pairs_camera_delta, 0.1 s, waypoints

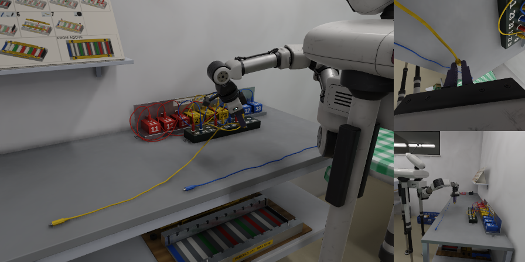R 165 -32 1137, 42 70 58, -14 -58 80, 11. Base. Camera 511, 0 -93 -36

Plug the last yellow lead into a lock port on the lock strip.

position x=-20 y=-29 z=+21 rotation rx=+2.3 ry=+2.2 rz=+9.6 grip=-11 | base forward=-1 left=+0 turn_left=+0.0
